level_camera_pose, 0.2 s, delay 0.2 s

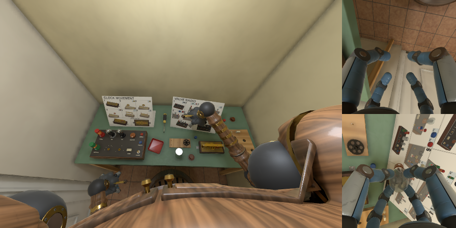R 183 769 442, -3 95 32, 66 -22 72, 38, tips 0 -28 177, 28 -1 178, 0 30 178, -29 0 178. L -418 956 36, -18 98 12, 78 22 -59, 59, tips 0 40 179, 39 0 179, 0 -39 179, -39 0 179. Base. Camera 991, 0 84 54, 100 0 0
R546692361497595532566478572038t500500500i500500500m500500500r500500500 L395739259482598512578522441059t500500500i500500500m500500500r500500500 B500500500

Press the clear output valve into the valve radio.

R520689363489594531539475589024t500514492i475501486m500477488r524500487 L395739259482598512578522441060
